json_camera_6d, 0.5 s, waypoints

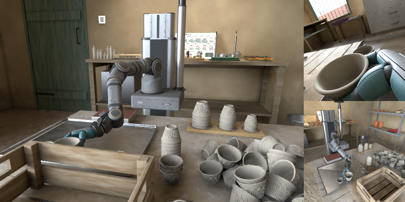R -290 170 725, -21 62 -76, -97 -6 22, 81, tips 13 -8 104, 17 87 105, 3 86 105. Base. Camera 379, 0 -97 -25
{"arm": {"position": [-0.290, 0.170, 0.725], "rotation": [-0.084, -0.786, -0.613, -0.975, -0.063, 0.215], "gripper": 0.081, "thumb": [0.013, -0.008, 0.104], "index": [0.017, 0.087, 0.105], "middle": [0.003, 0.086, 0.105]}, "base": [0.000, 0.000, 0.000]}

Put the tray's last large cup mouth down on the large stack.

{"arm": {"position": [-0.290, 0.169, 0.725], "rotation": [-0.085, -0.786, -0.612, -0.975, -0.063, 0.215], "gripper": 0.075, "thumb": [0.013, -0.006, 0.105], "index": [0.018, 0.087, 0.106], "middle": [0.004, 0.078, 0.105]}, "base": [0.000, 0.000, 0.000]}
